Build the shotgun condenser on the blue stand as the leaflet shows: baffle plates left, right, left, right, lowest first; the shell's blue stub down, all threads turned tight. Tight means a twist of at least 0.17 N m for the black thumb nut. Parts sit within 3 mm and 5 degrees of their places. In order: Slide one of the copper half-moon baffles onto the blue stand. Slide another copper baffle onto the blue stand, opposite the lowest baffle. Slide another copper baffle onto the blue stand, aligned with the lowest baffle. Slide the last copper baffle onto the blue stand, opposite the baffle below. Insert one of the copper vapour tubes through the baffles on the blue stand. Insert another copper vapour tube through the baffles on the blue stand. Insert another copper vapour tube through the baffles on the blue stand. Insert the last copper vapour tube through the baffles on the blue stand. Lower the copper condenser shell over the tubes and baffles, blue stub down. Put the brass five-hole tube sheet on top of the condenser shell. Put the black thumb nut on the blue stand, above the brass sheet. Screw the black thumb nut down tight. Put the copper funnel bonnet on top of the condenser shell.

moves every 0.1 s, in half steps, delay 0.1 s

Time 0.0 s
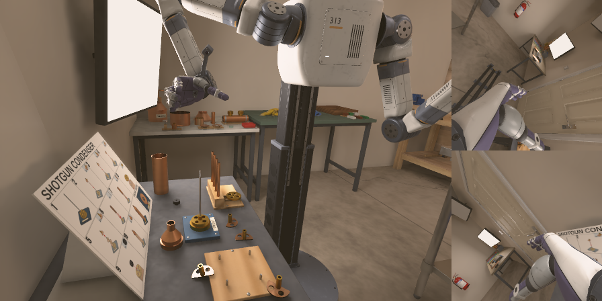C517 R485509393551517416416489447096t515488623i521606624m504606625r487607622l472604602e452437473 L633502375409512461459462583096t515512623i521394624m504394625r487393622l472396602e665543477

hold
B500500498
B499500492
B499500484
B498500475
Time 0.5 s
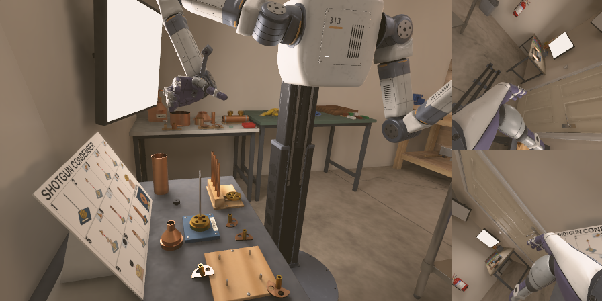C517 R483509395549517415415489449096t515488623i521606624m504606625r487607622l472604602e452437476 L631502374408512463461461584096t515512623i521394624m504394625r487393622l472396602e665543475

B498500467
B497500459
B496500452
B495499444
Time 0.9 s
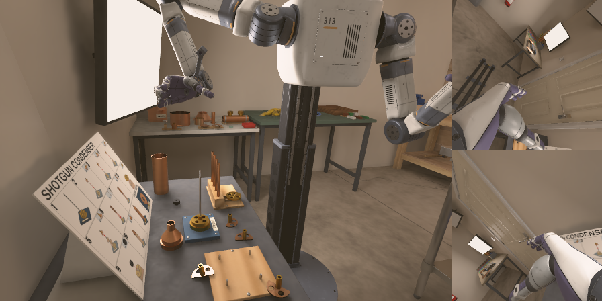C517 R472509409539517410410489459096t515488623i521606624m504606625r487607622l472604602e451437493 L616502371404512474471462588096t515512623i521394624m504394625r487393622l472396602e662543467

B495499438
B495500433
B494499429
B494498424
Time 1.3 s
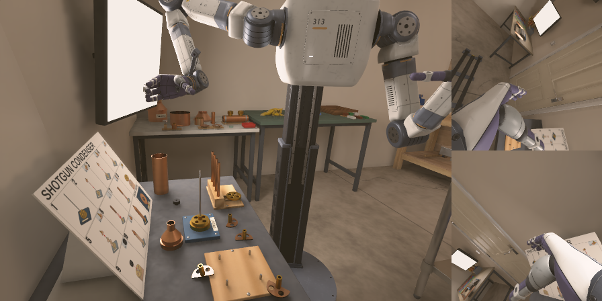C517 R458509434521517404403489477096t515488623i521606624m504606625r487607622l472604602e453437521 L591502369401512493489462592096t515512623i521394624m504394625r487393622l472396602e655543455

B493498421
B493497419
B493496417
B494496416
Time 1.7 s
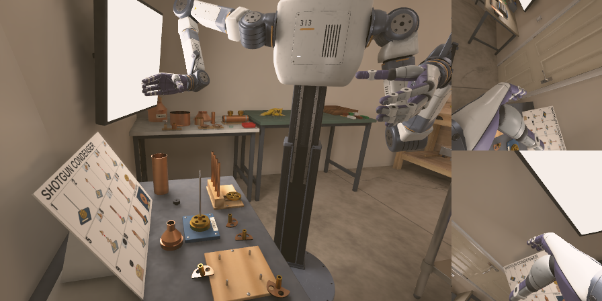C517 R446509469497517402401489501096t515488623i521606624m504606625r487607622l472604602e462437555 L560502374402512517511462592096t515512623i521394624m504394625r487393622l472396602e643543442

B494496416
B494496417
B494496418
B495495420
